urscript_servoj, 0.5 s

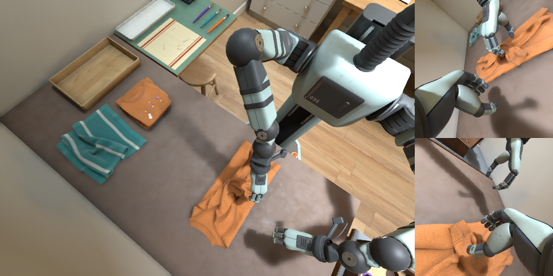R joints 124 16 44 115 24 14 -36, 482 -13 866, 1 2 -100, 78 62 2, 54, tips 12 6 105, 18 73 106, 3 73 105, -10 73 102. L joints 100 41 82 84 53 -20 -105, 559 139 902, 1 -1 -100, -39 92 -1, 35, tips 13 -15 104, 18 -63 105, 3 -63 105, -11 -64 102. Torso joints 664. Base. Camera 702 -131 1616, -33 -18 -93, -61 79 7
servoj([2.1714, 0.2866, 0.7761, 2.0007, 0.4118, 0.2434, -0.6351]) # right
rq_move(84) # right
set_thumb([0.012, 0.006, 0.105]) # right
set_index([0.018, 0.073, 0.106]) # right
set_middle([0.003, 0.073, 0.105]) # right
set_ring([-0.010, 0.073, 0.102]) # right
servoj([1.7464, 0.7184, 1.4343, 1.4700, 0.9276, -0.3554, -1.8370]) # left
rq_move(143) # left
set_thumb([0.013, -0.015, 0.104]) # left
set_index([0.018, -0.063, 0.105]) # left
set_middle([0.003, -0.063, 0.105]) # left
set_ring([-0.011, -0.064, 0.102]) # left
set_torso([0.664])
set_base([0.000, 0.000, 0.0000])

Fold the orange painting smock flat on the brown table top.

servoj([2.1391, 0.1486, 0.8379, 2.0003, 0.6040, 0.3717, -0.2861]) # right
rq_move(81) # right
servoj([1.7546, 0.8700, 1.4456, 1.5609, 0.9704, -0.3930, -1.9190]) # left
rq_move(142) # left
set_thumb([0.013, -0.016, 0.104]) # left
set_middle([0.003, -0.064, 0.105]) # left
set_base([0.000, 0.000, 0.0004])
